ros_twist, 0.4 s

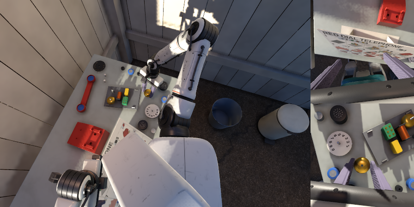R 173 -513 56, 18 20 -96, 77 -64 1, 48. L 302 -32 318, 0 0 -100, 0 -100 0, 128. Base. Camera 103 -60 1058, 2 -36 -93, -100 -3 -1

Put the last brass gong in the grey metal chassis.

right_twist: {linear: {x: 0.186, y: -0.015, z: 0.061}, angular: {x: -0.06, y: 0.05, z: 1.01}}
right_gripper: {position: 0.038}
left_twist: {linear: {x: 0.000, y: 0.000, z: 0.000}, angular: {x: 0.00, y: 0.00, z: 0.00}}
left_gripper: {position: 0.128}
cmd_vel: {linear: {x: 0.000, y: 0.000}, angular: {z: 0.000}}
